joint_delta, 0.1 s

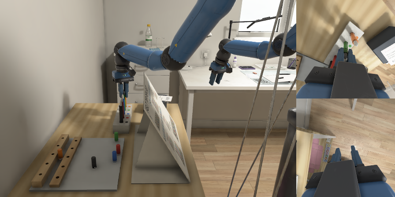R joints -28 40 47 -4 -69 3, 656 80 938, 30 10 -95, 43 -90 5, 34. L joints 43 30 65 0 -95 -19, 469 578 924, 0 0 -100, 40 -92 0, 15. Torso joints 789. Base. Camera -696 461 1345, 94 0 -35, 0 -100 1

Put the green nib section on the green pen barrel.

R500503494500502500500 L500501493500506230485 B500500500
